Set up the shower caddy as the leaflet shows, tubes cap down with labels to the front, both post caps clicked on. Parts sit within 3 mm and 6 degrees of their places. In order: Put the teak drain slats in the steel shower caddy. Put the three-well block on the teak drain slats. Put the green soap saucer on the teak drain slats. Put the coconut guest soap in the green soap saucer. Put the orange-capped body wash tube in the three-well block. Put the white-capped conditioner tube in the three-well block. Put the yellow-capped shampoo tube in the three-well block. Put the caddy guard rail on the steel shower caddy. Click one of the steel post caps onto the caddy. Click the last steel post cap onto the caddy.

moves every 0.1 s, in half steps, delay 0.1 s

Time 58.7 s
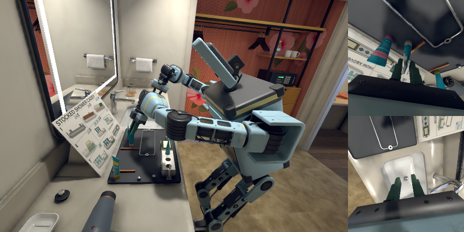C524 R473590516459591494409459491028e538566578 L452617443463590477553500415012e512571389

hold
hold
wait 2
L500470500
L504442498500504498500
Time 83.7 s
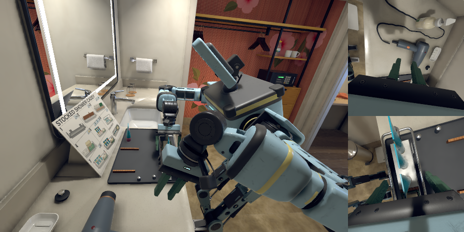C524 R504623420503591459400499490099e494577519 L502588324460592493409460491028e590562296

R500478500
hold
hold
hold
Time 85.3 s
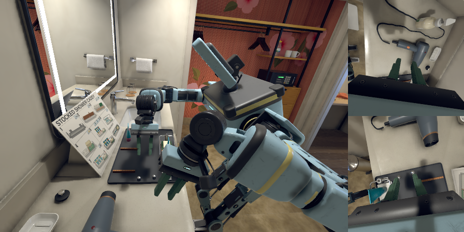C524 R477612385505589456400501490036e495573483 L502588324460592493409460491028e590562296

R480588478
R493566495
R500538502498500502500
hold
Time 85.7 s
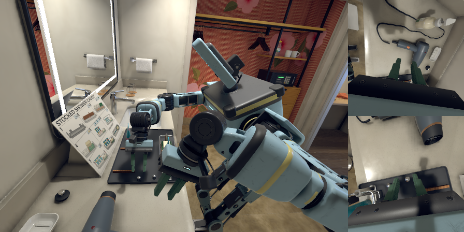C524 R475626383504589455400500490036e496581481 L502588325460592493409460491028e590562296

hold
hold
hold
R500520500
R500536500
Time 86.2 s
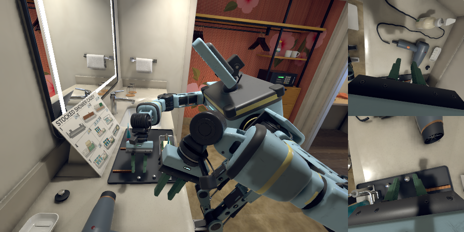C524 R474627383504589455400500490036e496581481 L502588324460592493409460491028e590562296

R500542500
R500540500
R500528500
R500514500
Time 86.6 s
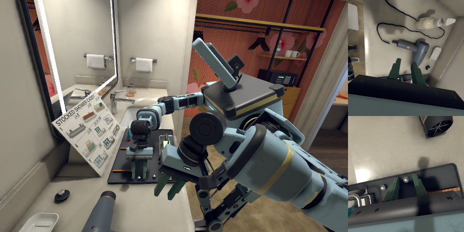C524 R475636383504589455400500490036e497586481 L502589324460592493409460491028e590562296

R500506500
hold
hold
R500500500500500500470
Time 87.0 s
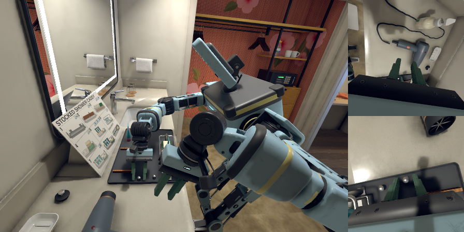C524 R475637383504589455400500490036e497587481 L502588324460592493409460491028e590562296

hold
hold
hold
hold
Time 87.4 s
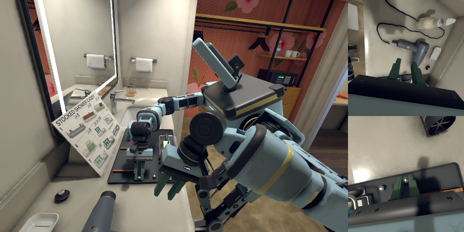C524 R475637383504589455400500490015e497587481 L502588324460592493409460491028e590562296

hold
R500470500
R500438500e492458503
R500406500e492442503
R508388501
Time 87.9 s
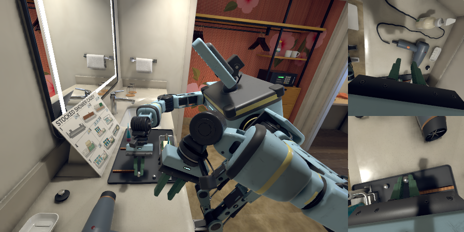C524 R474625383504589455400500491015e496579481 L502589324460592493409460491028e590562296

R537390505
R567410508
R596444513
R612476517
